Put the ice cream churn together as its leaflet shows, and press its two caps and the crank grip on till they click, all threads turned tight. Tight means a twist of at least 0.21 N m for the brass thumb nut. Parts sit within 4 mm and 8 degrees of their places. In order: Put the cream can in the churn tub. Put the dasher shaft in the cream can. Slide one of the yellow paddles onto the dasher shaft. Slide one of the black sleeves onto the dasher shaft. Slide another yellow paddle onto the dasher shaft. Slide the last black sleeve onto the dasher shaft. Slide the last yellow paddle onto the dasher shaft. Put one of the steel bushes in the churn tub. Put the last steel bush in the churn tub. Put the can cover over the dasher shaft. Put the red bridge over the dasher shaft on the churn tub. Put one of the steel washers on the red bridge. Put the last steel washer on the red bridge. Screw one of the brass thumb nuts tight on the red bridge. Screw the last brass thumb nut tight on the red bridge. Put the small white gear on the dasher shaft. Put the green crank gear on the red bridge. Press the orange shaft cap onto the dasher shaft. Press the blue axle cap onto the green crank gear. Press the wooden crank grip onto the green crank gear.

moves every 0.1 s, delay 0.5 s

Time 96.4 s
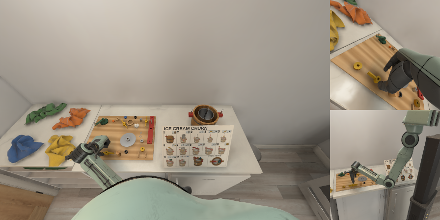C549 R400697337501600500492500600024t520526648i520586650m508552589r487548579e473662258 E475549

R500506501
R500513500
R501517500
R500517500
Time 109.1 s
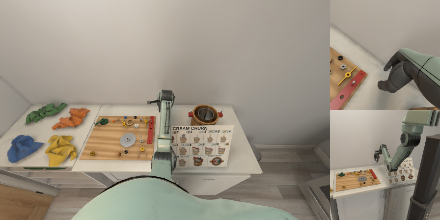C549 R486675411494600501490498599024t520527649i520586650m508552589r487549579e495647300 E475549

R451517506501498499500
R452518505500498499500
R460519505500498499500
R470520504
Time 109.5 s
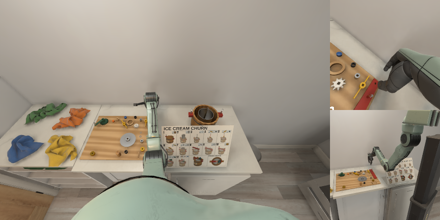C549 R464683413497600500487500599024t520527649i520586650m508552589r487549579e485645302 E475549

R484518502501499500500
R496515500
R501508500
hold
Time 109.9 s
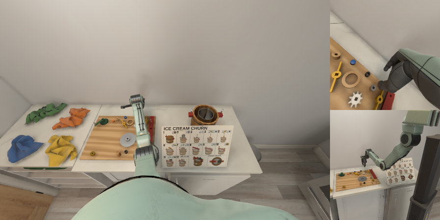C549 R443691416500600499484501599024t520527649i520586650m508552589r487549579e476640305 E475549

hold
hold
hold
R500507500t500502500i500498500
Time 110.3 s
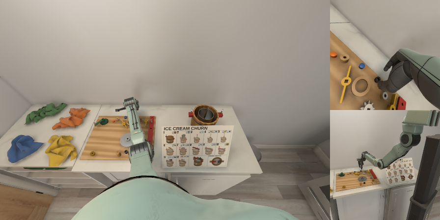C549 R437698416500600500483501598024t520527649i520586650m508552589r487549579e474639306 E475549

R500514500t500503500
R500517500t500507499i500494499m500500497r500500498
R500517500t499500500i500499500m500500501r500500501
R500514500t500501500i500499500m500500501r500500501
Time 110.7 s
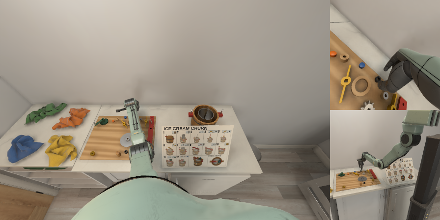C549 R437698417500600500483500599024t520527649i520586650m508552589r487549579e474639306 E475549

R500510500t500497500i500501500
hold
Ri499500500
hold
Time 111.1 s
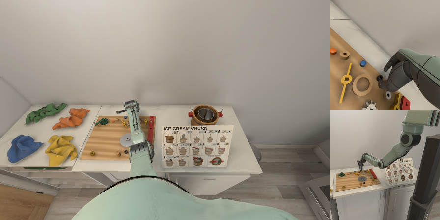C549 R437704417500600500483500598017t520531648i520583649m508552588r487549578e474639307 E475549

hold
R501501500t500503500i500499500
R501502500t500504500i500497500
Rt500504500
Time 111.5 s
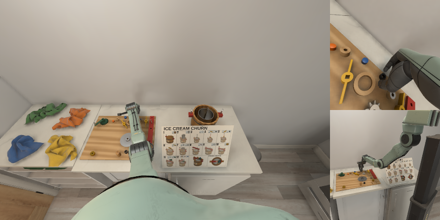C549 R437708417500600500483500599020t519529648i520584649m508552589r487549580e474638307 E475549

Rt500504500i500496500
Ri500496500
Rt500503500
Rt500503500i501496500
Rt500503500i501496500
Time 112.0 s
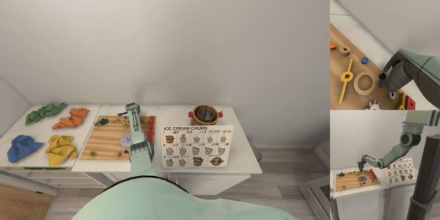C549 R437708417500600500483500599017t520532648i520583650m508552589r487549580e474638307 E475549

Rt500503500
Rt500503500i500496500
R500498500t500501500i500499500
R500489499t500504499i500496499m500500498r500500498
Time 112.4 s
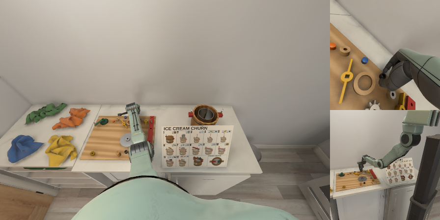C549 R437708417500600500483500599011t520535648i520579650m508552589r487549580e474638307 E475549

R501477499t501508498i501492498m500500496r500500496
R508465499t501509497i501491497
R517458498t501510497i501491497m500500496r500500496
R529461496m500500496r500500497
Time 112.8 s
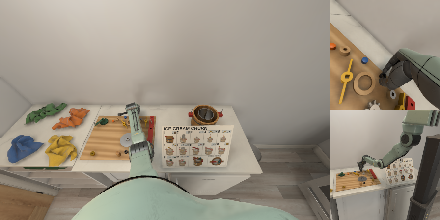C549 R437708417500600500483500599007t520538649i521576650m508552589r487549580e474638307 E475549

R540469496m500500496r500500497
R546477495m500500496r500501497
R549482494
R550484494m500500496r500501497
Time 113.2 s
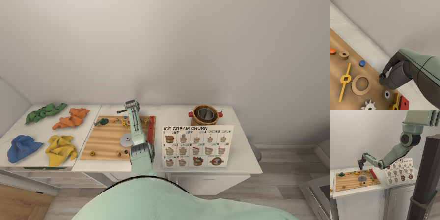C549 R440696416500600501483499599005t519539648i521574650m508552586r487549576e476641305 E475549

R550484494
R550484494t502509498m500501497r500501497
R551484494
R551484494
